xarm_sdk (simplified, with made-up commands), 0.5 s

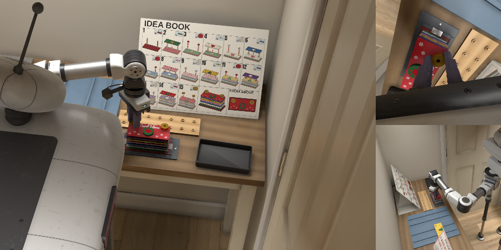R 659 -172 90, 0 0 -100, 78 62 0, 22. Base. Camera -738 -356 1434, 72 1 -69, 8 -99 7
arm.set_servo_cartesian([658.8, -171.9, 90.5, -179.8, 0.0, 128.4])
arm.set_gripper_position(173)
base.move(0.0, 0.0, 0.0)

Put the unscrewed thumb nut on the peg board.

arm.set_servo_cartesian([658.7, -171.9, 90.3, -179.8, 0.1, 184.8])
arm.set_gripper_position(76)
base.move(-0.1, 0.1, 0.0)
